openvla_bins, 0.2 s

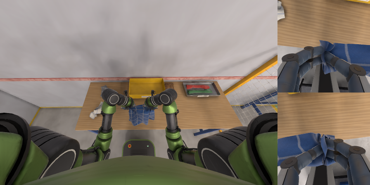R 84 108 685, 2 40 92, 100 2 -3, 0, tips 0 -7 141, 12 8 144, -12 7 144. L -75 108 684, -1 39 92, 100 -3 2, 0, tips 0 6 142, 12 -8 144, -12 -8 144. Base. Head 0 58. Camera 978, 0 -53 -85

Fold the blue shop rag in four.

128 150 126 122 128 129 0 128 128 128 128 128 128 128 128 128 128 149 126 122 128 128 0 128 128 128 128 128 128 128 128 128 128 128 128 128 128
